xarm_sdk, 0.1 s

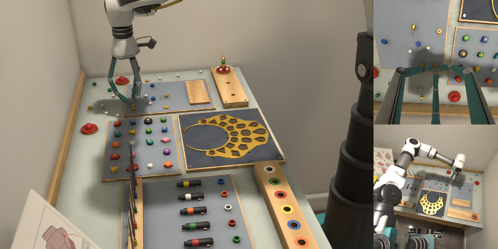R -372 -602 52, 1 0 -100, 81 -58 0, 20, tips 0 -16 200, 14 8 200, -14 8 200. Base. Camera 787 -716 658, -83 21 -53, 27 96 -4
arm.set_servo_cartesian([-371.8, -602.3, 51.9, 179.8, -0.3, 54.3])
arm.set_gripper_position(95)
arm.move_thumb(0.0, -16.0, 199.7)
arm.move_index(14.0, 8.2, 199.9)
arm.move_middle(-14.2, 8.3, 199.6)
base.move(0.0, 0.0, 0.0)

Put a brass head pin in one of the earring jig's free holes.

arm.set_servo_cartesian([-372.0, -602.3, 33.3, 179.9, -0.3, 54.3])
arm.set_gripper_position(96)
arm.move_thumb(0.0, -16.2, 199.7)
arm.move_index(14.0, 8.1, 200.1)
arm.move_middle(-13.9, 8.1, 200.1)
